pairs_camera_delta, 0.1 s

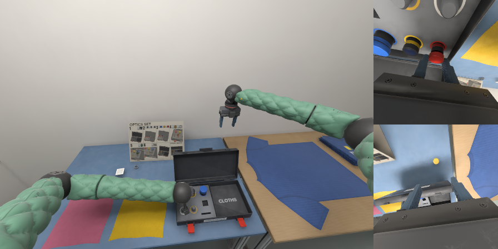R 251 2 866, 0 83 56, 100 -6 8, 69. L -26 382 803, -2 39 92, -100 2 -3, 33. Base. Camera 836, 0 -83 -56

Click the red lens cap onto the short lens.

L: position x=+0 y=+3 z=+2 grip=-13
